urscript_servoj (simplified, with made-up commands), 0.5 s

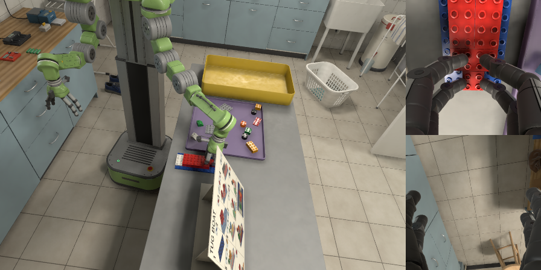R joints -5 -37 96 59 109 160 24, 428 -166 107, 0 0 -100, 0 100 0, 126, tips 18 -74 147, 18 74 147, -18 74 147, -18 -74 147. L joints 48 35 39 23 51 -127 7, 475 590 42, 2 -13 -99, -99 -15 0, 13, tips 18 15 147, 18 -14 147, -18 -17 147, -18 17 147. Torso joints 738. Base. Camera 1301 672 1044, -69 -11 -71, -24 97 8
right: servoj([-0.0875, -0.6542, 1.6685, 1.0287, 1.9074, 2.7952, 0.4242])
right: rq_move(0)
right: set_thumb([0.018, -0.074, 0.147])
right: set_index([0.018, 0.074, 0.147])
right: set_middle([-0.018, 0.074, 0.147])
right: set_ring([-0.018, -0.074, 0.147])
left: servoj([0.8308, 0.6115, 0.6723, 0.4024, 0.8896, -2.2101, 0.1188])
left: rq_move(229)
left: set_thumb([0.018, 0.015, 0.147])
left: set_index([0.018, -0.014, 0.147])
left: set_middle([-0.018, -0.017, 0.147])
left: set_ring([-0.018, 0.017, 0.147])
set_torso([0.738])
set_base([0.000, 0.000, 0.0000])

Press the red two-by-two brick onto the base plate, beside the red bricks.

right: servoj([-0.0871, -0.6562, 1.6681, 1.0310, 1.9077, 2.7947, 0.4241])
left: servoj([0.8337, 0.6173, 0.6666, 0.3985, 0.8942, -2.2076, 0.1149])
left: rq_move(194)
left: set_thumb([0.018, 0.025, 0.147])
left: set_index([0.018, -0.025, 0.147])
left: set_middle([-0.018, 0.000, 0.136])
left: set_ring([-0.018, -0.002, 0.137])
set_base([0.000, 0.000, -0.0002])
